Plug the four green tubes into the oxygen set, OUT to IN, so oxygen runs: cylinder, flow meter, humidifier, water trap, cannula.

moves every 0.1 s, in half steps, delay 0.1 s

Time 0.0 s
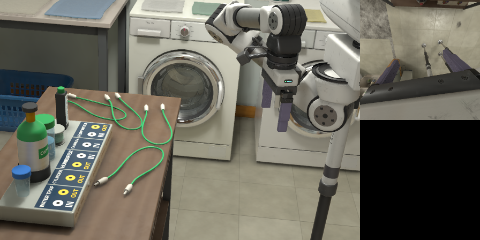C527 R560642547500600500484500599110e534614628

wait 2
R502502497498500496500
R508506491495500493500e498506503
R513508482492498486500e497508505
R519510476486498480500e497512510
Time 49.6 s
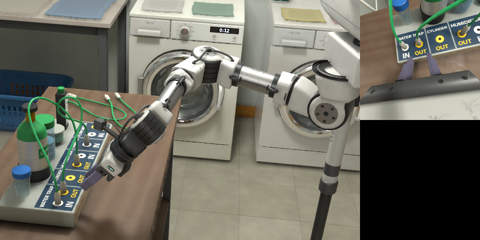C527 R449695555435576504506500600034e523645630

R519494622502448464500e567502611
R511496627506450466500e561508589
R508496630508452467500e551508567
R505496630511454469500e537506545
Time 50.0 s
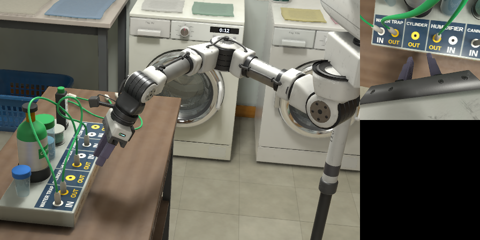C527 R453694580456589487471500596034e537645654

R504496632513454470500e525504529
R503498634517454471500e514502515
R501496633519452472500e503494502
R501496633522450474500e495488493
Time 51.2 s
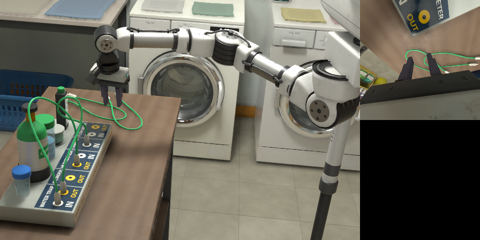C527 R454693662506598520403501525034e540641657

R493504642536448498500e524494526
R494506640537448501500e537496536
R493506639536450502500e542500539
R493510635534452506500e548506544
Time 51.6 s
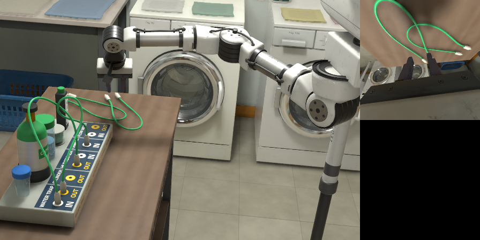C527 R453694691496590543401500490034e545640662

R494514626530454508500e550510545
R495524608527458509500e549516543
R493532587522466510500e544520535
R494542557514476508500
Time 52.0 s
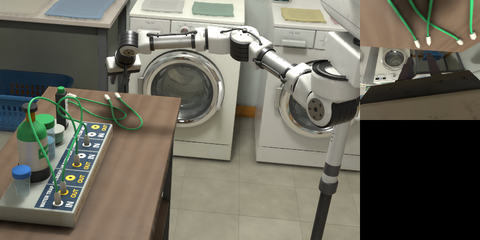C527 R452698715477579556408501461034e554642670

R496544535509486505500
R496530514
hold
hold
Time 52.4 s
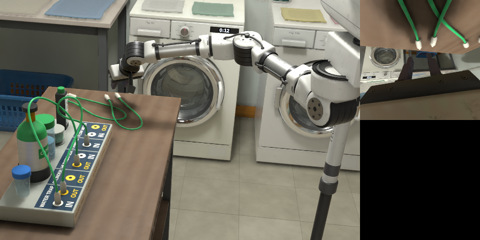C527 R451705722470576558411500453034e558647674

hold
hold
R497514501498504499492
R496528502495508497500
R495536501493510496500
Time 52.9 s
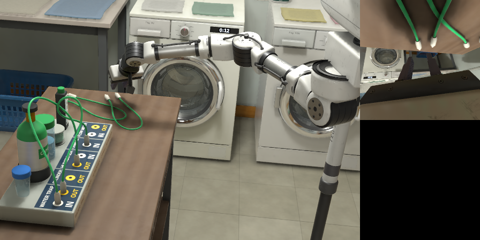C527 R451706722471576558411500455034e557648673

R496534502
R497528501498504499500
R499526502
R498520499
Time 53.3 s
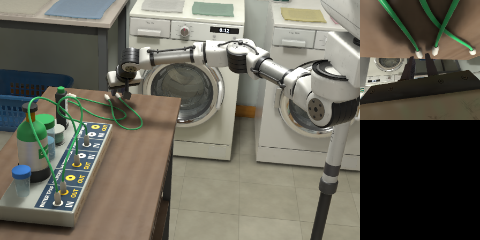C527 R450713722475578557409500459026e553653671

R500516500
hold
hold
R500500500
